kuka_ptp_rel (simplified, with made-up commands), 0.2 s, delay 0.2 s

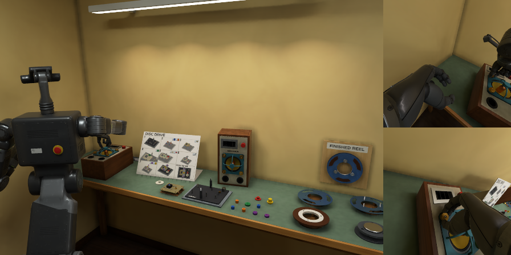R joints 73 14 -81 72 41 -108 118, 559 -126 152, 1 1 -100, 41 -91 0, 14, tips 12 32 124, 24 61 125, 6 61 125, -10 42 56, -22 41 51. L joints 5 24 -10 138 25 -79 67, 403 131 221, 25 -66 -71, -94 -35 0, 29, tips 15 -25 124, 24 -68 125, 6 -69 126, -10 -40 66, -21 -39 60. Torso joints 369. Base. Camera -1505 -610 836, 96 -7 -26, -8 -100 -2

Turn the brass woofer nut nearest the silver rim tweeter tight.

R: PTP_REL {A1 0.15, A2 -0.02, A3 -0.28, A4 -0.06, A5 0.28, A6 0.13, A7 0.11}
R: GRIP(0.0)
R: SET_thumb({thumb_x 1.0, thumb_y -0.1, thumb_z -0.1})
R: SET_ring({ring_x 0.5, ring_y 1.5, ring_z -1.6})
L: GRIP(29.2)
